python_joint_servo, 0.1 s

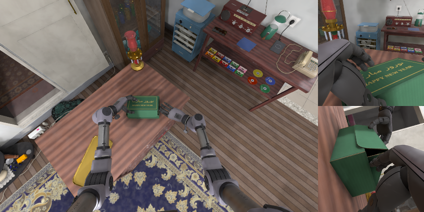R joints 4 2 71 88 -50 -137, 508 -94 68, 72 28 -64, 8 87 48, 96, tips 15 -12 123, 26 105 125, 5 106 125, -16 107 122, -39 99 105. L joints 10 3 82 54 -57 -21, 535 130 134, 0 -62 -79, -95 25 -19, 67, tips 14 -7 124, 24 -89 125, 5 -89 125, -15 -89 122, -37 -88 110. Torso joints 688. Base. Camera 215 -5 925, 36 -3 -93, -9 -100 0
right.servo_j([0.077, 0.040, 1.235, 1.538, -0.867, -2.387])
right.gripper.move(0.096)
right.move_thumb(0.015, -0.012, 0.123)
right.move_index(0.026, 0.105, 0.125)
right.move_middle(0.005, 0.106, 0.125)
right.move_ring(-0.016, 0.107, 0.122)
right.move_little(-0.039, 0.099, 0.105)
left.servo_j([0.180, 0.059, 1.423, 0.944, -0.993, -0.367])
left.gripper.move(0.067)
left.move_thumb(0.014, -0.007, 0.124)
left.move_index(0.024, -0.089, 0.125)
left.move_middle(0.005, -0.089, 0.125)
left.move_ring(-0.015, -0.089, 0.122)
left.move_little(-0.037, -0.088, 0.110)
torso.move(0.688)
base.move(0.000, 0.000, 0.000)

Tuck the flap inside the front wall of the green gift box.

right.servo_j([0.086, 0.039, 1.214, 1.549, -0.867, -2.403])
right.move_middle(0.005, 0.107, 0.125)
right.move_little(-0.040, 0.102, 0.103)
left.servo_j([0.180, 0.061, 1.423, 0.951, -0.990, -0.375])
left.gripper.move(0.052)
left.move_thumb(0.012, -0.013, 0.124)
left.move_index(0.024, -0.088, 0.125)
left.move_ring(-0.014, -0.089, 0.122)
left.move_little(-0.037, -0.089, 0.110)
